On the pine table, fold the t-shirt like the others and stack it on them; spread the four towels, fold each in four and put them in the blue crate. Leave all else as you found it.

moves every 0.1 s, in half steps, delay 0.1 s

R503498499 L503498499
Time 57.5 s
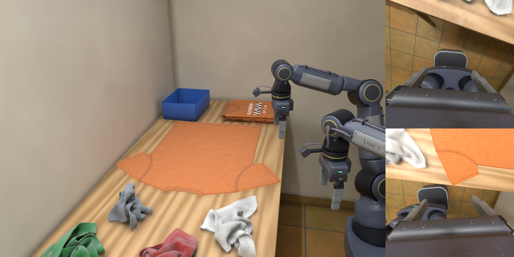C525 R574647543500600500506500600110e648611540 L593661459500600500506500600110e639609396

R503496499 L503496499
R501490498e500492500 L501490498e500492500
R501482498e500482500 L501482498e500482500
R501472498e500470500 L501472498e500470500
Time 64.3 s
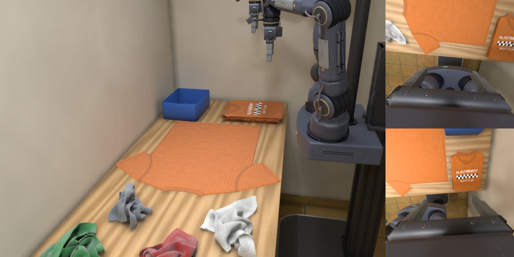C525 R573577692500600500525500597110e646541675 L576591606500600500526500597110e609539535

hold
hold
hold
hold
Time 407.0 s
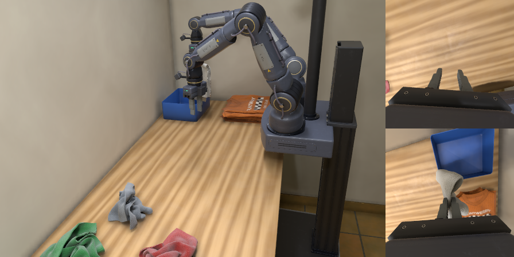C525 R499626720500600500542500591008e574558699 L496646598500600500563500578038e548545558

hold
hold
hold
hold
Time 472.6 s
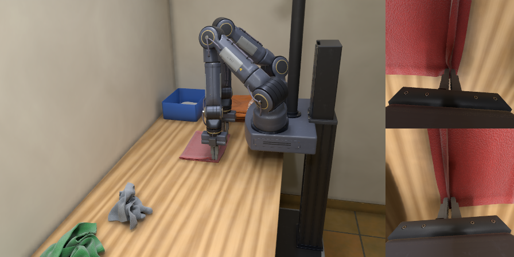C525 R532703658500600500404500527005e532566659 L515704595500600500596500473004e517569613

R508496498 L507496500
R509496497499500502510 L508496498500500500511
R511494498 L511496498
R512492496 L512492496500500500516
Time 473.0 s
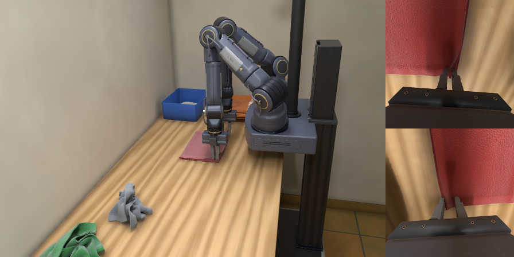C525 R533702658500600500404500527024e534566651 L516703595500600500596500473024e518568614

R514486497 L514486497
R514480497 L512478496
R511474498 L509472497
R506470499e503474614 L508470498
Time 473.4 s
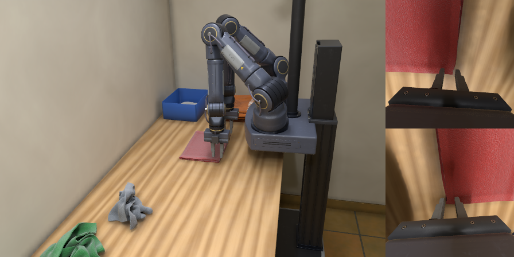C525 R535699657500600500404500527024e536562657 L518699594500600500596500473026e520563610

R501468503e509480608 L504470500
R503468502 L502470501
R501470498 L500472500
R498476499 L497474498
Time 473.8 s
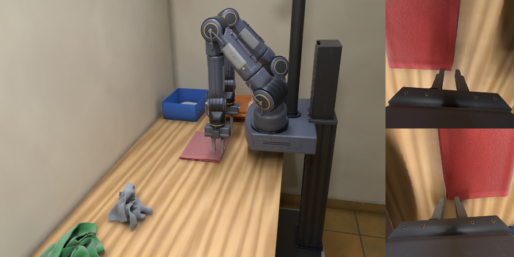C525 R535692657500600500404500527024e539557675 L518693595500600500596500473026e518556589

R497484501 L498480499
R499488502 L500486500
R502492501
L502498501
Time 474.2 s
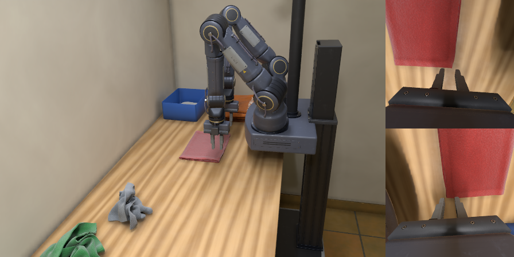C525 R535689657500600500404500527024e541556680 L518690594500600500596500473026e518554578

hold
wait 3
R501500498
hold
hold
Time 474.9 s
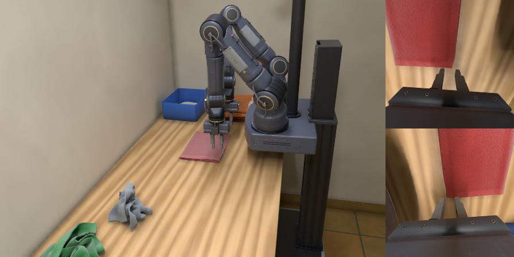C525 R535689657500600500404500527024e541556680 L518690594500600500596500473026e518554578

hold
R502500501 B496501498
B484504492
B468508483
B456511477
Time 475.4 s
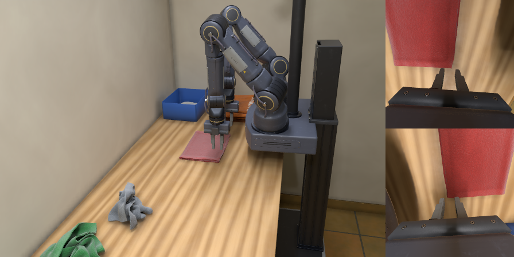C525 R540690656500600499404500529024e548556678 L522690594501600500596499471026e522554577

R507498497502500501500 B454511476
B463509481
B478506488
hold
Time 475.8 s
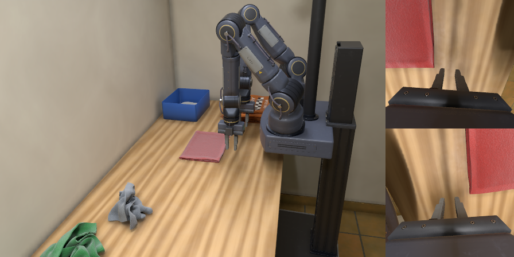C525 R557689651499600500406499534024e565556673 L536689590500600500594500466026e534555574

hold
hold
hold
hold
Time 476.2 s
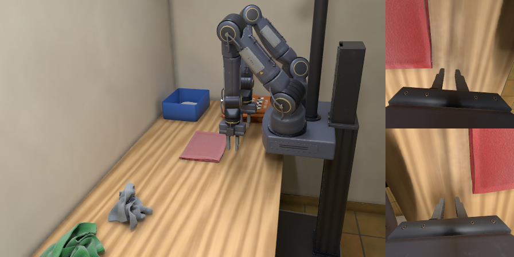C525 R556690651500600500406500534024e565556673 L535690590500600500594500466026e534555574

R504498498
hold
hold
hold
R495496497500506500503 L488496504500494500500
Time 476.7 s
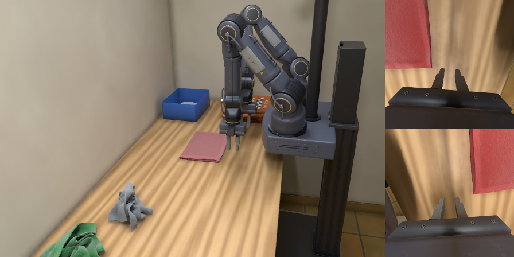C525 R557690651500600500406500534024e565556673 L535690590500600500594500466026e534555574

R485492493499510502504 L471492508500486500503
R474488488501516503500 L456488510498476499500
R470488483501520503506 L445486512498470499504
R464488479500524504500 L435488516498466499500
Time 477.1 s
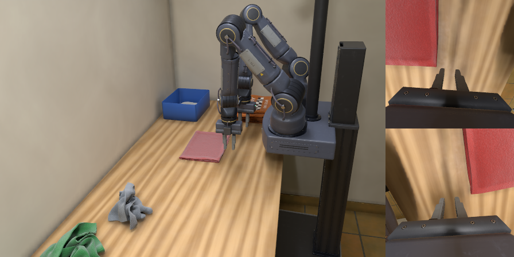C525 R553688649499600500409499542030e566556673 L528688592501600499597499478026e531556565

R461488475500528504500 L432488518498464499506
R460488474500530504500 L432488518498462499500
R462490471500528504504 L434490517498462499500
R461492468500528504500 L438492515498460499500
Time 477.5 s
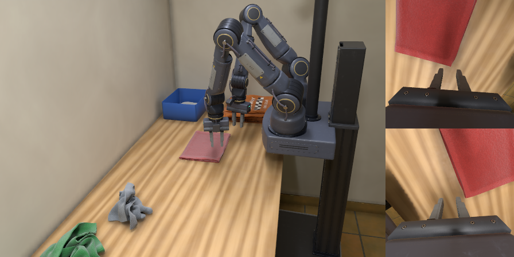C525 R545686644496600500420497559034e565556670 L514686595502600498600498503032e528559562

R465494466500528504500 L441494514498460499504
R466496464500528504500 L445496512498462499500
R469498463500528504504 L450496511498462499500
R471498460500528504500 L456498510498462499500
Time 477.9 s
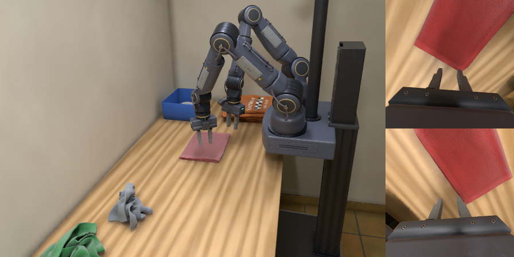C525 R537685637493600501433494574038e563557664 L502685598504600498595497531036e525562563

R472498458500530504500 L459498509500462500500
R473500457501534506500 L463500509501462498500
R474502455502536508500 L466502509500464496503
R475506450502538508500 L466506509502466494500
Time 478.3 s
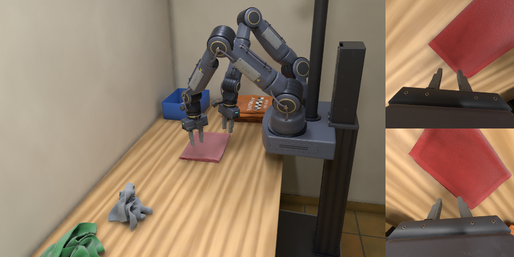C525 R531685629491599504452492587038e562558653 L493685600506600499583495556036e522565565

R472508447502538508500 L469508508503466495500
R474510448502538508500 L471510508503466495500
R474512445502538508500 L471514508500464496500
R475516443502538508500 L474516507500466496500
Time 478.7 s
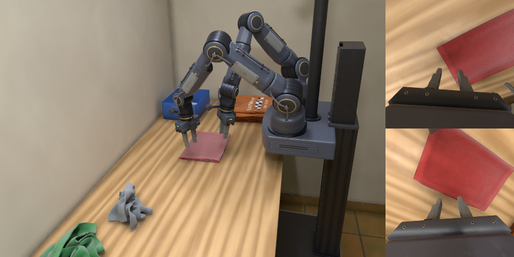C525 R525687618487599509478489597038e561562638 L486687602510599503566491574039e518570566

R474520441502538508500 L476518508502466497500
R476520437502538508500 L478520505503466495500
R477520435502538508500 L480522506503466495500
R481520440503534507500 L485522505500468496500
